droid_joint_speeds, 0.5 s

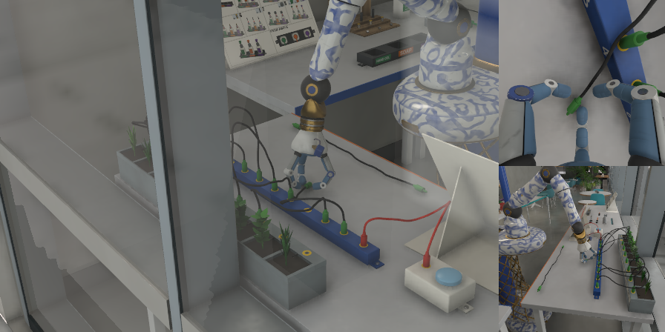R joints 3 46 -3 112 54 13 0, 546 -8 17, 25 12 -96, 55 -83 4, 36, tips 0 -26 133, 23 13 133, -22 13 132. Torso joints 577. Base. Camera 1644 1354 1013, -50 -73 -47, -81 59 -5

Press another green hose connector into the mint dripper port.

[-0.09, -0.04, -0.10, 0.05, -0.07, 0.06, 0.06, 0.75, 0.000, 0.000, 0.000, 0.001, -0.002, 0.000, 0.000, 0.000, 0.000, 0.000, 0.000, 0.000, 0.000]
